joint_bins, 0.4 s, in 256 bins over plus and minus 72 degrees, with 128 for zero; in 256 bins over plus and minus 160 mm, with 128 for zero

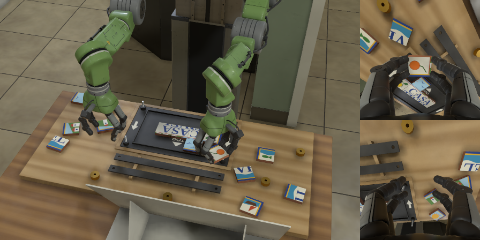R joints -5 -7 71 36 136 125 -126, 532 -153 86, 0 1 -100, -5 -100 -1, 57, tips 18 -36 147, 18 36 147, -18 36 147, -18 -36 146. L joints -3 -6 58 55 128 136 -88, 522 177 87, 1 1 -100, 77 -64 0, 45, tips 18 30 146, 18 -31 146, -18 -31 146, -18 30 146. Torso joints 800. Base. Camera 1417 334 1004, -72 -21 -66, -29 96 1

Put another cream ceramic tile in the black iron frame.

149 145 113 119 134 117 118 115 128 128 128 128 128 128 128 128 128 128 128 128 102 121 123 142 124 133 180 60 128 128 128 128 128 128 128 128 128 128 128 128 127 128 128 128
